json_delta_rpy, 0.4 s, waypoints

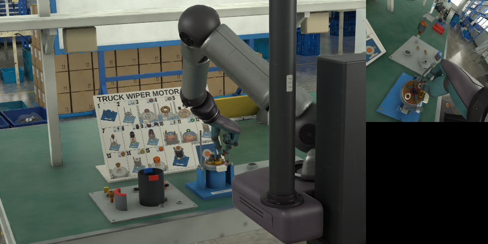R 546 -8 123, 16 -3 -99, 0 -100 3, 0, tips 16 35 124, 16 56 126, 7 44 67, -10 42 59, -21 41 54. Base. Camera -1074 771 662, 90 -36 -24, -38 -93 -3

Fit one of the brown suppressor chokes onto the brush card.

{"arm": {"position": {"x": 0.2, "y": -0.2, "z": -5.9}, "rotation": {"roll": 0.1, "pitch": -0.1, "yaw": 0.0}, "thumb": {"thumb_x": 0.1, "thumb_y": 4.4, "thumb_z": -1.1}, "index": {"index_x": 0.0, "index_y": -4.7, "index_z": -2.2}, "middle": {"middle_x": 0.0, "middle_y": 0.1, "middle_z": 0.3}, "ring": {"ring_x": -0.1, "ring_y": 0.0, "ring_z": 0.2}, "little": {"little_x": 0.0, "little_y": -1.0, "little_z": 0.2}}, "base": {"forward": 0.4, "left": -0.7, "turn_left": 0.0}}
